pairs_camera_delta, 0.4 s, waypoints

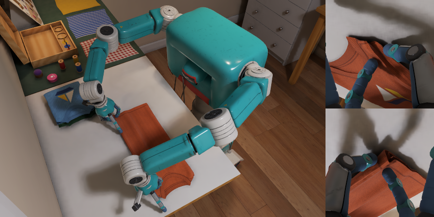R -218 39 1224, 25 51 83, 84 -53 8, 14, tips 0 -14 123, 86 0 117, 0 14 122, -87 0 116. L -34 293 1010, 26 51 82, -84 54 -6, 15, tips 0 15 123, 86 0 117, 0 -13 122, -85 0 117. Base. Camera 982, 0 -65 -76

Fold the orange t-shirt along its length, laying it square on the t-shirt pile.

R: position x=-7 y=+3 z=-3 rotation rx=-1.3 ry=-1.7 rz=+1.4 grip=+31 thumb thumb_x=+0 thumb_y=-16 thumb_z=+0 index index_x=+8 index_y=+0 index_z=-6 middle middle_x=+0 middle_y=+15 middle_z=+1 ring ring_x=-9 ring_y=+0 ring_z=-7 | L: position x=-7 y=+2 z=-2 rotation rx=-1.3 ry=-1.7 rz=+1.5 grip=+29 thumb thumb_x=+0 thumb_y=+13 thumb_z=+0 index index_x=+12 index_y=+0 index_z=-9 middle middle_x=+0 middle_y=-17 middle_z=+1 ring ring_x=-11 ring_y=+0 ring_z=-8 | base forward=+0 left=+0 turn_left=+0.0
